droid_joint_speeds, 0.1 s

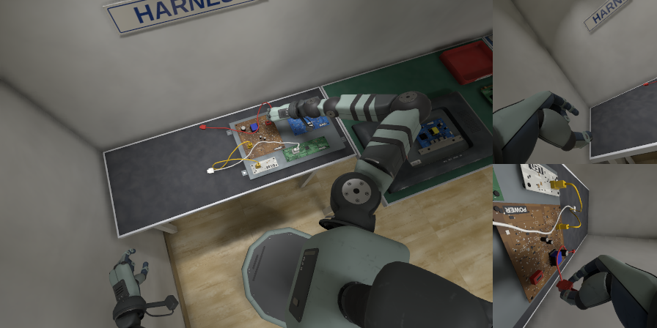R joints 73 112 66 106 -3 -7 -152, 355 -554 96, 45 -45 -77, 75 66 5, 7, tips 13 25 105, 13 53 106, 5 37 55, -8 35 49. L joints 116 58 63 120 18 10 -55, 521 96 294, 20 -46 -86, -81 41 -41, 21, tips 13 -16 104, 13 -63 105, 5 -37 62, -8 -34 55. Torso joints 764. Base. Camera 270 -3 985, 11 -33 -94, -94 -35 1

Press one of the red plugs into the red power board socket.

[0.00, -0.01, -0.03, -0.02, -0.02, -0.01, 0.00, 1.00, 0.000, 0.000, 0.000, 0.000, 0.000, 0.000, 0.000, 0.000, 0.000, 0.000, 0.000, 0.000, 0.00, 0.00, 0.00, 0.00, 0.00, 0.00, 0.00, 0.74, 0.000, 0.000, 0.000, 0.000, 0.000, 0.000, 0.000, 0.000, 0.000, 0.000, 0.000, 0.000, 0.000, 0.000, 0.000, 0.00]
